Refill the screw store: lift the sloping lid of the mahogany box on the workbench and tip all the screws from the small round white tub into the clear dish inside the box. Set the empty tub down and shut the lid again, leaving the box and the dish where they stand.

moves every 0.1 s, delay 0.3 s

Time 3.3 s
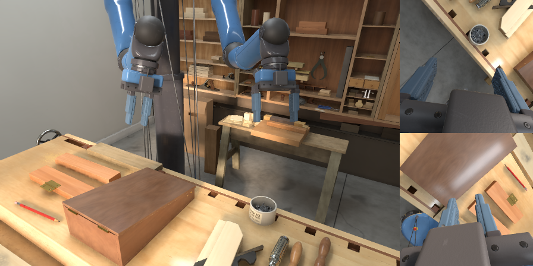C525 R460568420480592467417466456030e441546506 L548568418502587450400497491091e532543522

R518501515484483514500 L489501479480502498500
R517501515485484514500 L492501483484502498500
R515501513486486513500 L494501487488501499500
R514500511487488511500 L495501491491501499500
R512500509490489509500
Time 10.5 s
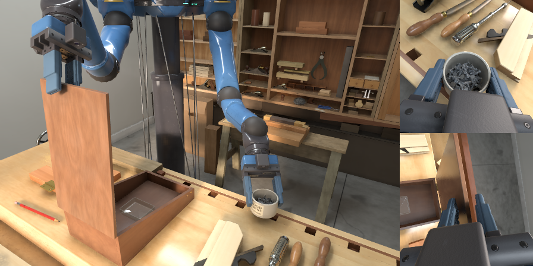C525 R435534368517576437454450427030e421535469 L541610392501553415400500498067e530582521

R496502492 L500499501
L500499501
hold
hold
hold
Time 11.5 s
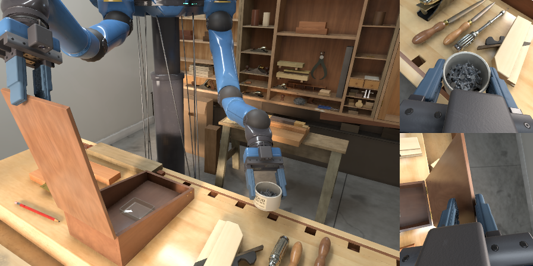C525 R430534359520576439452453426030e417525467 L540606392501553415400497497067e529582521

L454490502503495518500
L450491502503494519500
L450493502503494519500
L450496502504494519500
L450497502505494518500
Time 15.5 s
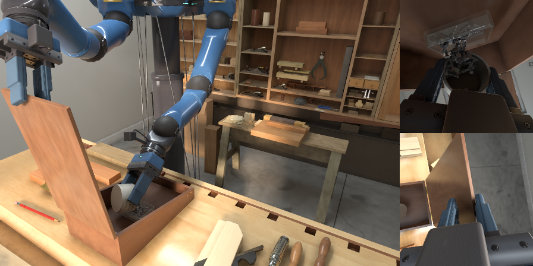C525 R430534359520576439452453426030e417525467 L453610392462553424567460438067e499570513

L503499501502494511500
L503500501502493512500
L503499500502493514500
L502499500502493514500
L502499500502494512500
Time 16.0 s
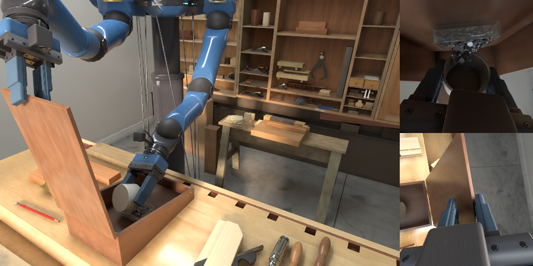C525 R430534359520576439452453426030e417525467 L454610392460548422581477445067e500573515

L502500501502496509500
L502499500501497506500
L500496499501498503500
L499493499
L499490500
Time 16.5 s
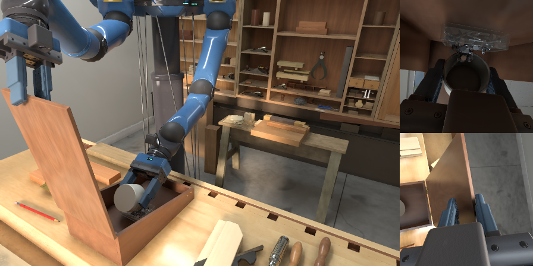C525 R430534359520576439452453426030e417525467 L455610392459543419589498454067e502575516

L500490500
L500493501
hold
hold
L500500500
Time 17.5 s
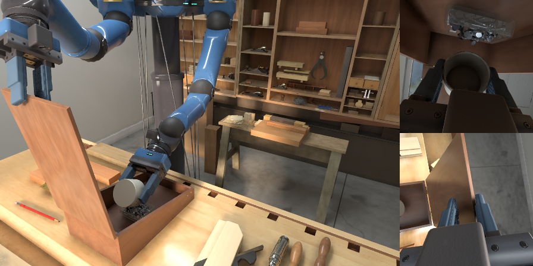C525 R430534359520576439452453426030e417525467 L455606392460543419589500455067e501575516

L501500501491511478500
L500501501490513475500
L500501501489516472500
L500501502488517469500
L501502502487519467500
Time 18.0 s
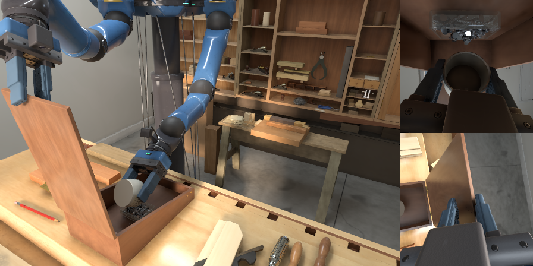C525 R430534359520576439452453426030e417525467 L456606392460544420579472445067e501574515

L501502502486520465500
L501501502486521464500
L500501502486522463500
L501501502486524463500
L501501502486525463500
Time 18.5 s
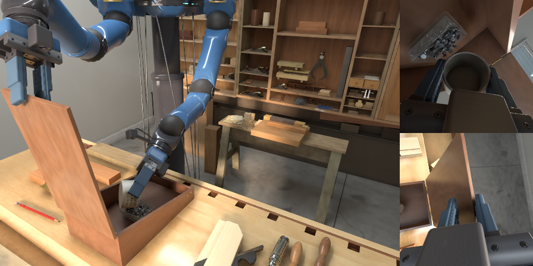C525 R430534359520576439452453426030e417525467 L456607392461549422523424440067e501574515

L501500501485525464500
L501499502486525464500
L501500502486524465500
L500501502487524467500
L500502502488523469500
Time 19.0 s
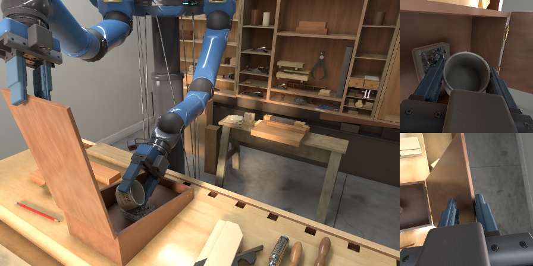C525 R430534359520576439452453426030e417525467 L456608393462555425444422471067e501572514

L501503501489523470500
L501503501490521472500
L501502501490519476500
L500502502491517479500
L500501502493514482500
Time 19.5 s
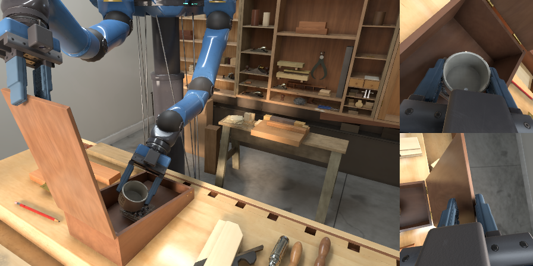C525 R430534359520576439452453426030e417525467 L457609394464560428407468520067e500571513

L500502501496508490500
L500504500499503497500
L501505502
L501503503
L501503503
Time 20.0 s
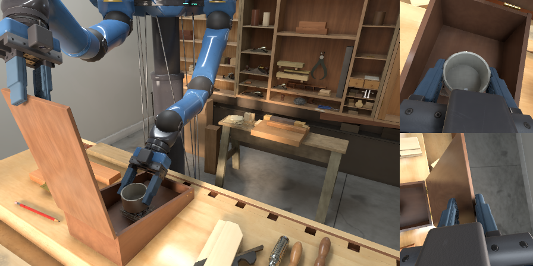C525 R430534359520576439452453426030e417525467 L457611394465561429411500545067e500570512

hold
hold
hold
hold
hold
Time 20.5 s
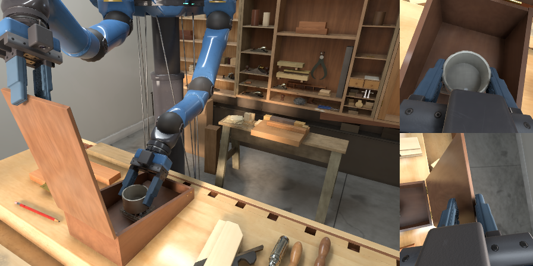C525 R430534360520576439452453426030e417525467 L457612395464561429411500545067e500571513

L500501500500500500507
L500502500
L501504498
L501507497
L502508500
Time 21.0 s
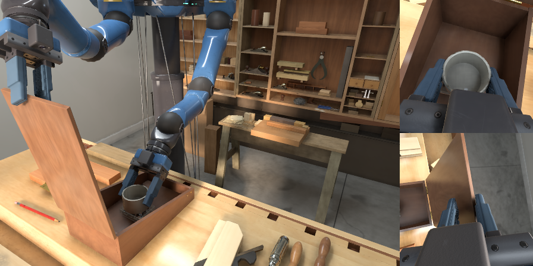C525 R430534360520576439452453426030e417525467 L457612395464561429411500545067e501571513

L503507502501500499500
L501506503
L499506504
L497506503
L496506501
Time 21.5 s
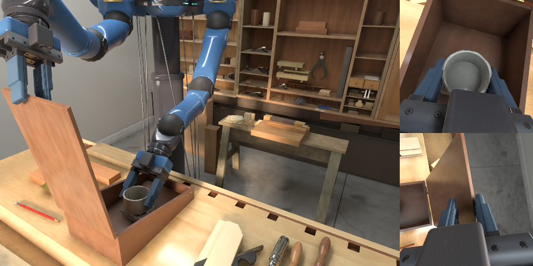C525 R430534360520576439452453426030e417525467 L458613395464561429411500545067e501572513

L497506498
L499506497
L501506497
L502506497
L502506500
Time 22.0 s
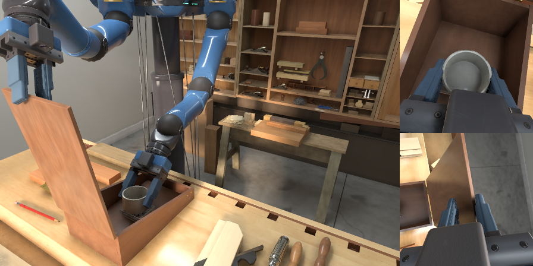C525 R430534360520576439452453426030e417525467 L457613395464561429411500545067e500571513

L501505502
hold
hold
L500505501
hold
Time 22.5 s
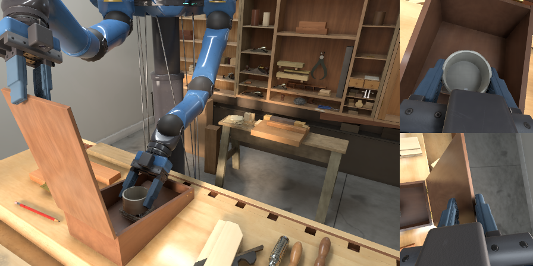C525 R430534360520576439452453426030e417525467 L457613395464561429411500545067e501571513

hold
hold
hold
hold
hold
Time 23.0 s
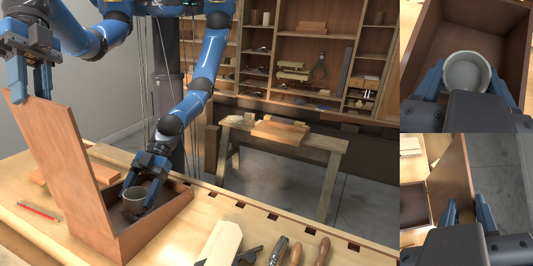C525 R430534360520576439452453426030e417525467 L457613395464561429411500545067e501571513

hold
L500500500
L500494500
L500485500
L500478500
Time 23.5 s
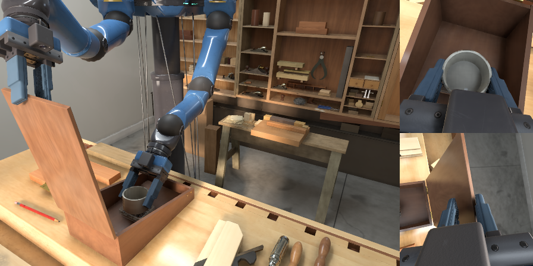C525 R430534360520576439452453426030e417525467 L457613395464561429411500545067e500571513

L500479500
L500484500
L500491500
hold
hold
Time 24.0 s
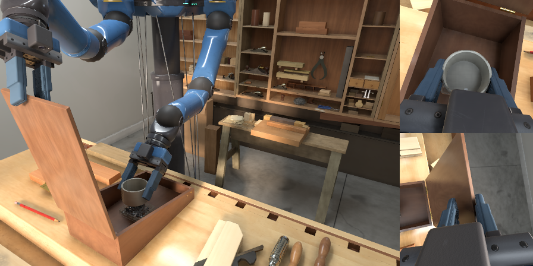C525 R430534359520576439452453426030e417525467 L457605395465562430411500545066e500571513

L501504501501500499500
L502508501503500499500
L503513502505500498500
L504516502506500497500
L504514502505500497500
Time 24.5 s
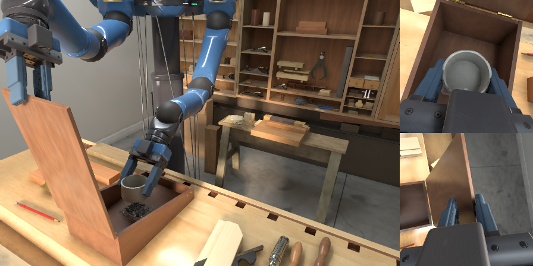C525 R430534359520576439452453426030e417525467 L457605395465563430411500545066e500571513

L503510501504500498500
L502508501
L501506501
L500506501
L500506500
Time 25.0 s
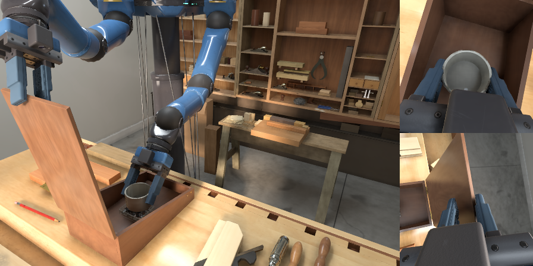C525 R430534359520576439452453426030e417525467 L459612396468570436411500545066e500567510

L501507498
L502508497
L503508500
L503508503
L500509504
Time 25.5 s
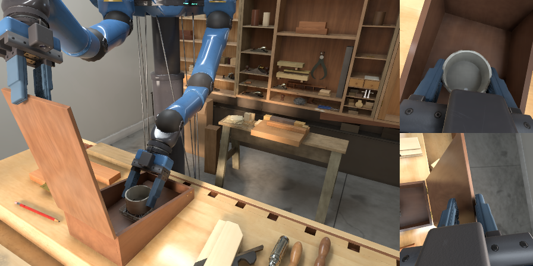C525 R430534360520576439452453426030e417525467 L459613395467569436411500545066e500566509

L498508505
L497508503
hold
L500507498
L502507496
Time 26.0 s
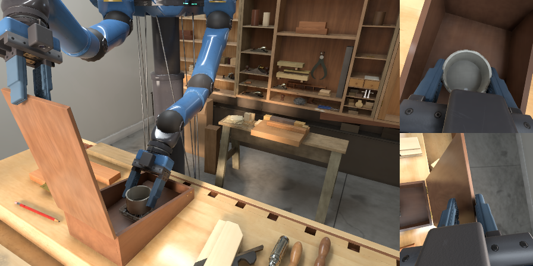C525 R430534360520576439452453426030e417525467 L459614396468569435411500545067e500568511

L503507498
L503508502
L500508504
L498508504
L498507502
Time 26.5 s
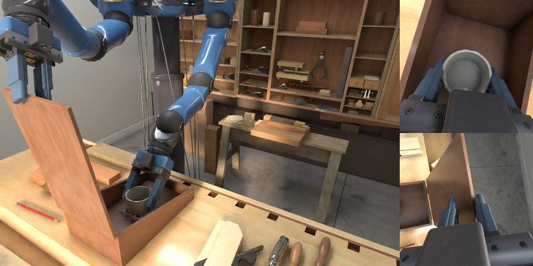C525 R430534360520576439452453426030e417525467 L459614395467569436411500545066e500567510

L500507500
L500507499
hold
hold
hold
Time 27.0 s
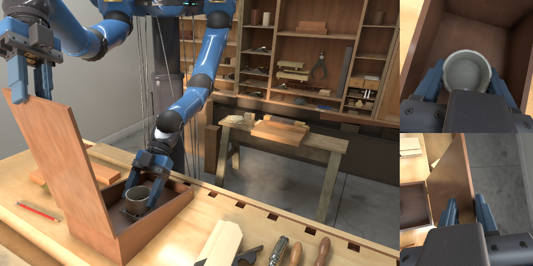C525 R430534360520576439453453426030e417525467 L459614396467569435411500545066e500567510

hold
hold
hold
hold
hold
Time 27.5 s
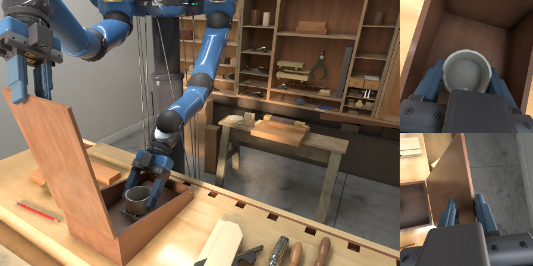C525 R430534360520576439452453426030e417525467 L459614396467569435411500545066e500567510

hold
hold
L501507503
L502507505
L501507505503500499500
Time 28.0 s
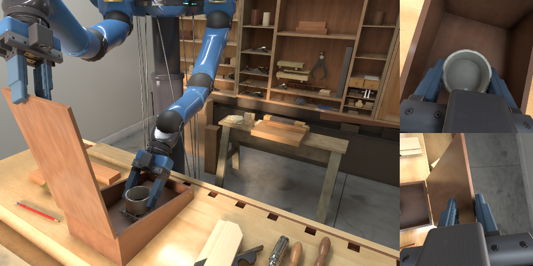C525 R430534360520576439452453426030e417525467 L459614396467569435411500545066e500567510

L501508505504500498500
L499508504505500497500
L498508503505500497500
L498508501
L498508500
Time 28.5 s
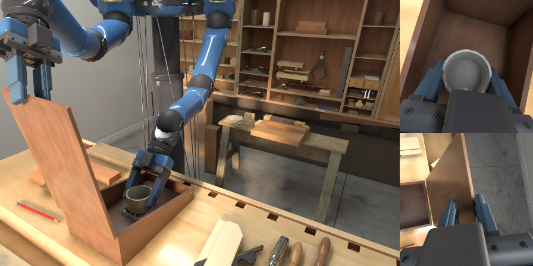C525 R430534360520576439452453426030e417525467 L459614397468570436411500545066e500568510

hold
L499506501
L499501501
L499495501502500500500
L499485501
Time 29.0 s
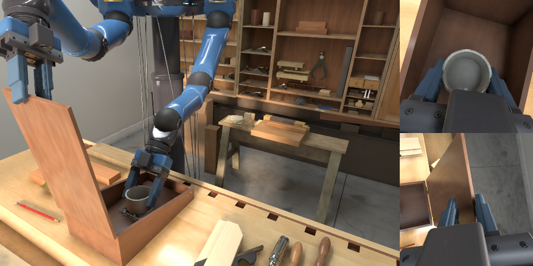C525 R430534360520576439452453426030e417525467 L459614397470572438411501545066e499565509

L500476500
L500477500499500500500
L500482501
L500490501
hold
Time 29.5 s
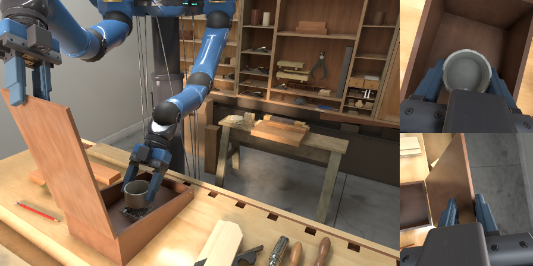C525 R430534359520577439452453426030e417525467 L459607397470574439411500545066e499565509

hold
L506499500
L513498500
L521498500500499501500
L527498499
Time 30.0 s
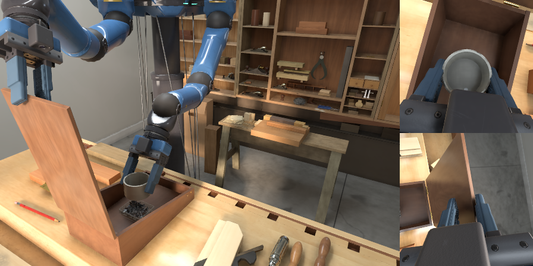C525 R430534359520576439452453426030e417525467 L459604397470573439411500545066e500566509

L529498499500498500500
L529498499
L523499499500498500500
L516499499
L508500500
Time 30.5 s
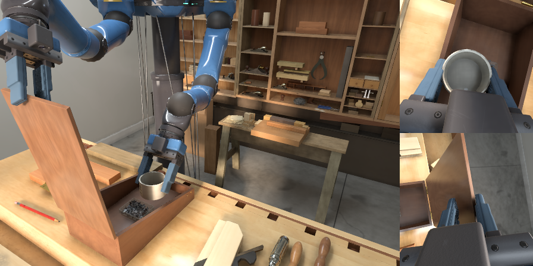C525 R430534359520576439452453426030e417525467 L472603396471573438410500543066e506569510

hold
hold
hold
hold
hold
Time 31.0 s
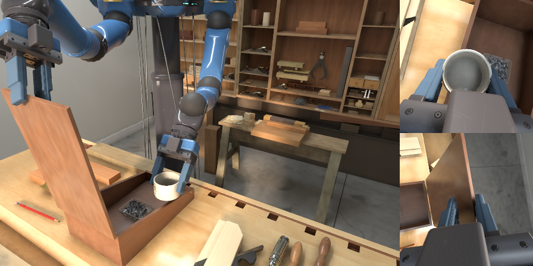C525 R430534359520576439452453426030e417525467 L478603396471573438409500542066e508570510

L500498501
hold
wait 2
R498499498500500500505 L507500500500499500500
R496499495500499499509 L515500500
R496498493 L526501499500498500500
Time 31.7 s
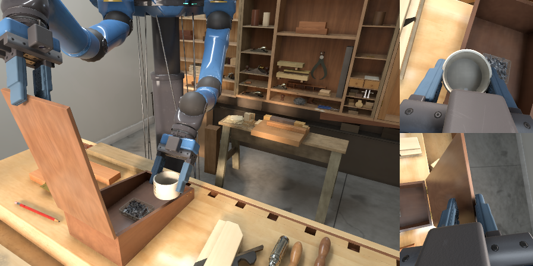C525 R430534359520576439452453426030e417525467 L478602396471573438409500542066e508570510

R496497493500500499510 L535501498500496499500
R496493495 L545501498501494499500
R497488497498500499500 L552502498501492500500
R498482497496500499500 L556502498501490500500
R498480497496500499500 L557502498501489499500
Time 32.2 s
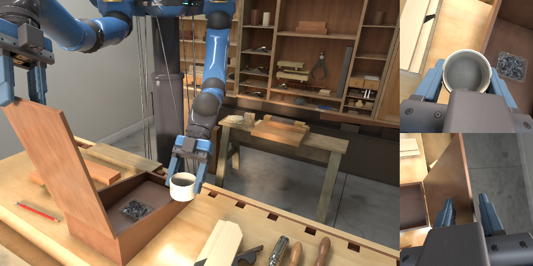C525 R428533356522576439452454425040e415516467 L494603395476574437407500536066e515572511

R499479500496500499500 L557502498501488499500
R502481505496500499500 L556503498502486500500
R509490514498499500500 L555504498502485500500
R515500522500498502497 L551507498502486500500
R515515522502494506500 L536517500501490500500
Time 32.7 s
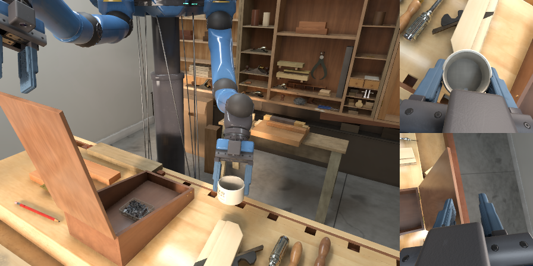C525 R427523356523571434451450429040e415516467 L525605393490575435401500515066e526571510

R513528518504489510500 L518523501500494499500
R513539518505485514497 L504524502
R514546520506482516500 L498519502500499500500
R516551522507479517497 L497514501
R518554524508477517500 L499511501
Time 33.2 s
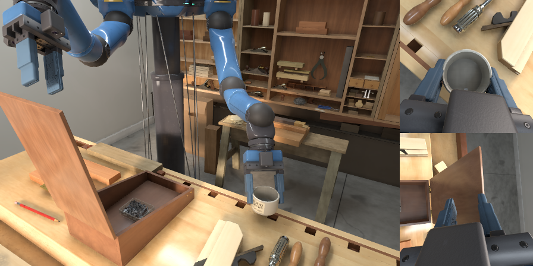C525 R435533366522577440471447420034e419532468 L541614393501576436400500499066e530570510

R519555525509476517497 L500509501
R519554525509475516500 L500508501
R518554525508474515497 L500505500
R517554525508474514500 L500502501500500500524
R516552523509475513497 L500502501
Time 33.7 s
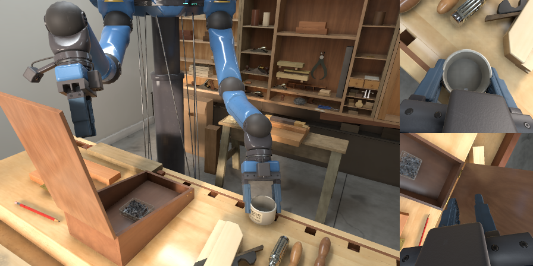C525 R445563379517591462524459412028e426545472 L540620393501576435400500498066e530571510

R515549522509476512500 L500502500501500500500
R514544520508478510497
R512538517507480508500 L500499500
R510529514506484506497
R508523512505487504500 L499498502
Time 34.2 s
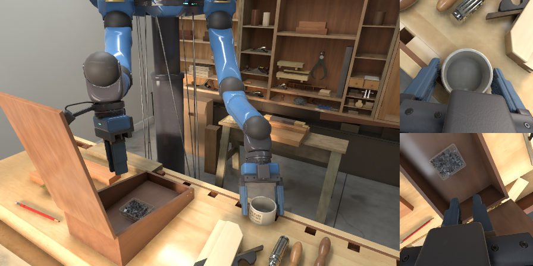C525 R454591391507598483569483430019e433554477 L540621393501576436400500498090e530570510

R505517509504491503497 L499495504
R503511506503494502500 L500490508
R502505503501497501497 L500485513
L500480517
R500499501500500500497 L499477520
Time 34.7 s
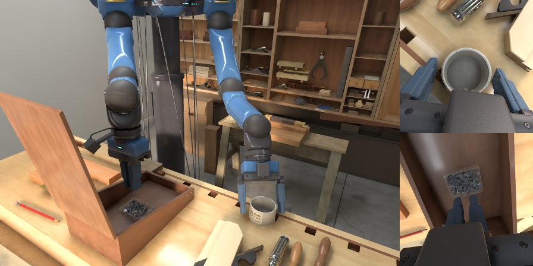C525 R457603397502600493584495446013e437554478 L540619395501577436400500498090e530573512

L499474520500500500503
R500499500500500500505 L500473517
L500474514500500500504
L500479511
L500486508
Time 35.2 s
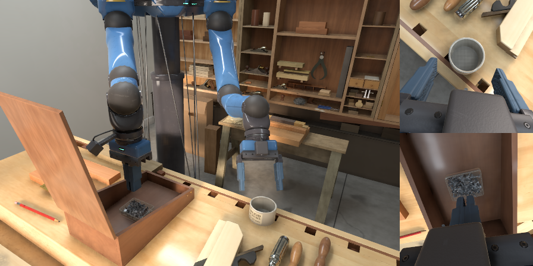C525 R458603397502600494585495447003e437554478 L540606405501576436400500498093e529581519

L500493504
hold
hold
hold
hold
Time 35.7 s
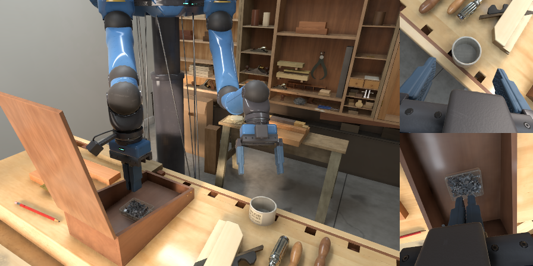C525 R458603397502600494585495447007e437554478 L540600408501576436400500498094e529582521

R499506500
R499514499
R499522498
R499525497
R498523497
R499517498
R499511499
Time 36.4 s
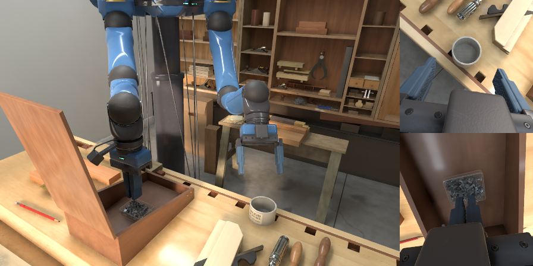C525 R457612396501600494585496447007e437553477 L540600408501576436400500498094e529582520

R500508500
R500507500
R500506500
R500507501
R500508502
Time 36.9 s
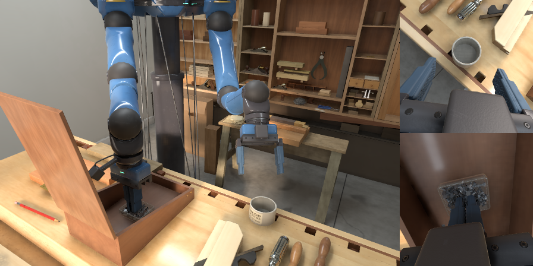C525 R457618395502600494585495447007e437550476 L540600408501576435400500498094e529582520

R499509501
R499510500500500500506
hold
R500509502501500500511
R500509501
